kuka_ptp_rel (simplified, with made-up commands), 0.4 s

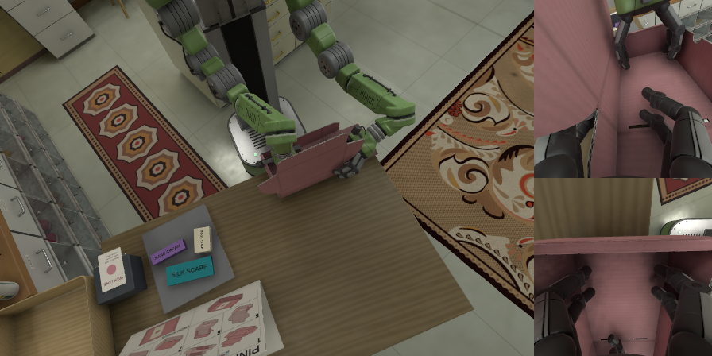R joints -14 27 63 21 57 -144 -109, 602 -66 905, -1 0 -100, -100 -1 1, 87, tips 18 -52 147, 18 51 147, -18 51 147, -18 -52 146. L joints 11 34 23 44 108 -121 33, 657 81 918, 12 -91 -41, -96 -1 -27, 51, tips 18 34 147, 18 -34 147, -18 -34 147, -18 34 146. Torso joints 613. Base. Camera 966 -162 1771, -39 3 -92, 37 92 -13

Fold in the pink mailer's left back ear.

R: PTP_REL {A1 -0.01, A2 -1.12, A3 -1.96, A4 1.99, A5 -1.76, A6 2.31, A7 -1.74}
R: GRIP(87.6)
L: PTP_REL {A1 0.87, A2 -0.65, A3 3.15, A4 1.03, A5 1.64, A6 -2.16, A7 4.67}
L: GRIP(50.5)
L: SET_index({index_x 0.0, index_y -0.3, index_z -1.1})
